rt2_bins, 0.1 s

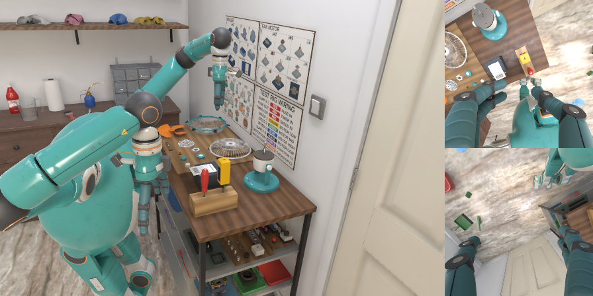R 297 -380 379, 2 0 -100, 0 100 0, 126, tips 0 -75 146, 12 74 147, -12 74 147. L 392 174 451, -2 0 -100, 0 -100 0, 39, tips 0 29 145, 12 -28 146, -12 -28 146. Base. Camera 486 -944 821, -6 89 -44, 100 8 3

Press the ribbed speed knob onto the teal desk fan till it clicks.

0 128 128 128 128 128 128 0 128 128 128 128 128 128 128 128 128 121 138 114 129 130 128 174 128 128 128 128 128 128 128 128 128 128 128 128
